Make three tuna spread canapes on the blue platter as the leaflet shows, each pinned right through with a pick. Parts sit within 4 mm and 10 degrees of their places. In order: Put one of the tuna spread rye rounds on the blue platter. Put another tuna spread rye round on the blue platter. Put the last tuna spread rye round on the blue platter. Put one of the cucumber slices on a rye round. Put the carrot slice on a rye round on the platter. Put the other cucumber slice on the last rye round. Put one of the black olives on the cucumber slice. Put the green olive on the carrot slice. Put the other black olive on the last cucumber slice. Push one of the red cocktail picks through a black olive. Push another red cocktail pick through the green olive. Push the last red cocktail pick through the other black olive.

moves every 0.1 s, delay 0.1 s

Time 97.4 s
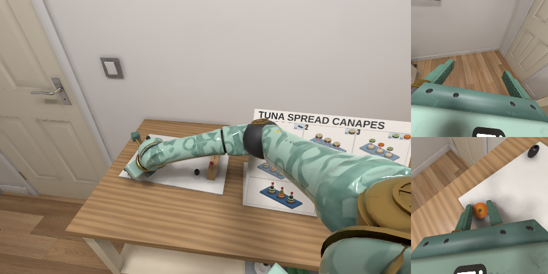C538 R436630369446574540560500580033e535569338 L350554185419542540549513586110e404488221 E462538

R500493500500500500495
R500487500
R501479500
R501471501
R502462503
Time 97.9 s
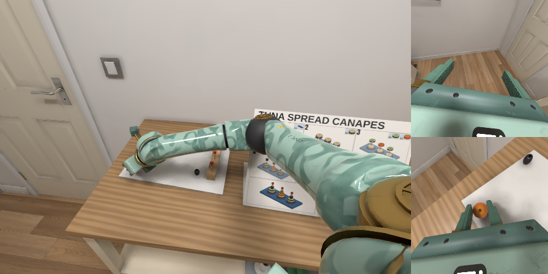C538 R437623369446574541560500580032e536566339 L350554185419542540549513586110e404488221 E462538

R503455504499501500500
R505451506499502500500
R507450510500503499500
R510451513500503499500
R513453516500503500500
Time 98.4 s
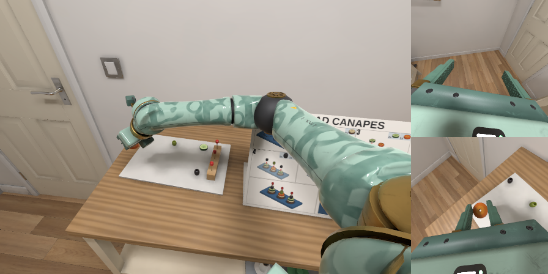C538 R439598372448574542562500578032e540554342 L350554185419542540549513586110e404488221 E462538

R516455520500503500500
R519459524500503500500
R521463528500503500500
R524467532500503500500
R527474535500503500500
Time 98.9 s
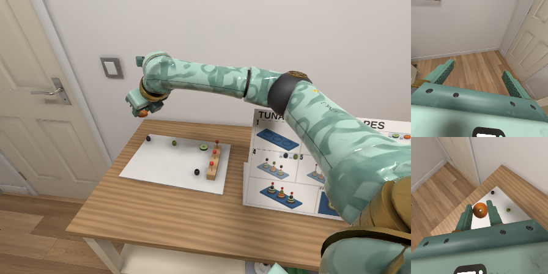C537 R448577384450574544566500575032e546544344 L350554185419542540549513586110e404488221 E462538

R529480537500503500500
R529487537500503500500
R528492535
R524497530e506498500
R519500524501501500500e504498500
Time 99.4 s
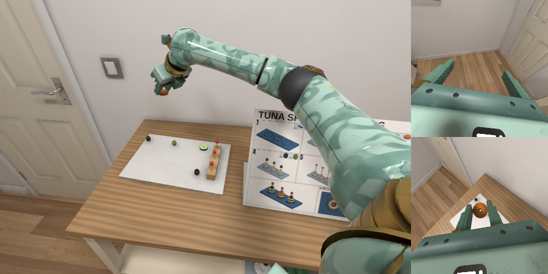C538 R464568405452574546569500572032e552541344 L350554185419542540549513586110e404488221 E462538

R513502517
R509502511
R505501505
hold
R500499499
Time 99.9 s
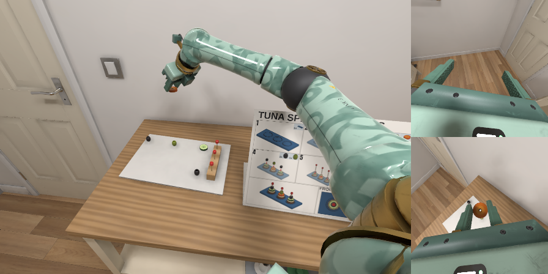C538 R470569412452574547570500572032e553541344 L350554185419543540549513586110e404488221 E462538

hold
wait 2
B499499500
B497497500
B494493500
B490489500
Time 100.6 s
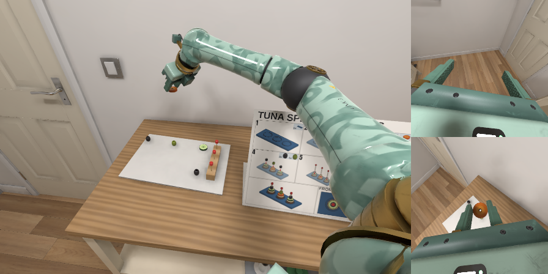C538 R469569412452574547570500572032e554541344 L350554185419543540549513586110e405488221 E462538

B486485500
B482481500
B480478499
B477475499
B474472500
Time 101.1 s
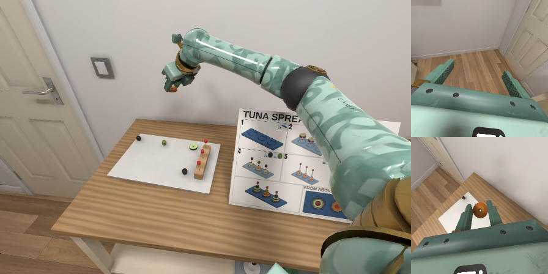C537 R469569412452574547570500572032e553541344 L350554185419543540549513586110e404489221 E462538

B472469500
B470467499
B468465499
B466463499
B465462500
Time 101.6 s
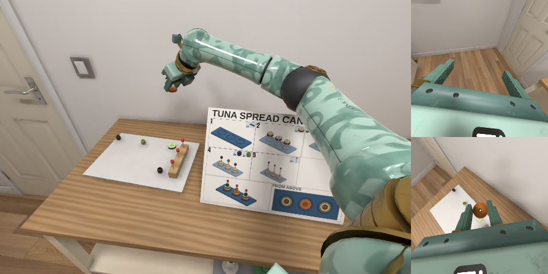C538 R469569412452574547570500572032e553541344 L350554185419543540549513586110e404488221 E462538

B465462500
B464462499
B464462499
B465462499
B466463499
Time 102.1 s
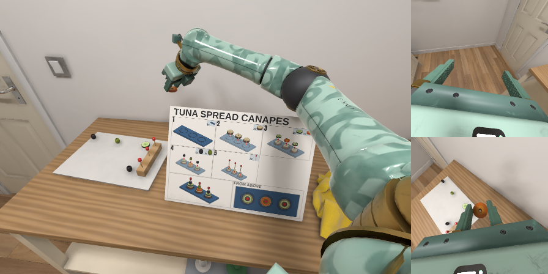C538 R469569412452574547570500572032e553541344 L350554185419542540549513586110e404488221 E462538

B467464500
B469466500
B471468499
B473470499
B475473500
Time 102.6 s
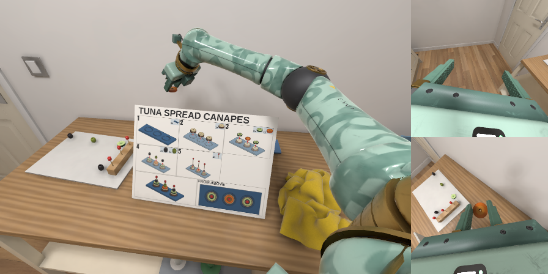C537 R469569412452574547570500572032e553541344 L350554185419542540549513586110e404488221 E462538

B478476500
B481480500
B484483500
B488487499
B491491499
